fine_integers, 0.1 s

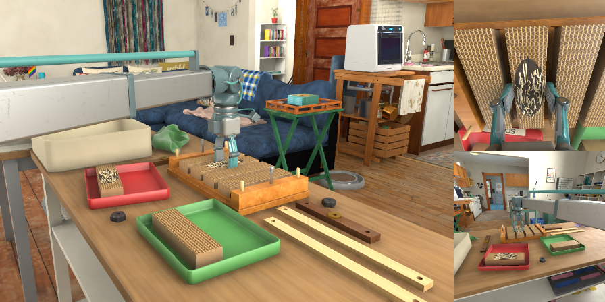R 905 364 851, 0 0 -100, 0 -100 0, 55. Camera 332 -503 1179, 53 80 -27, 83 -55 0
90503,36410,85142,-31382,30,-54,5476

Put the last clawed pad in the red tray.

90493,36408,85146,-31377,36,-48,4873
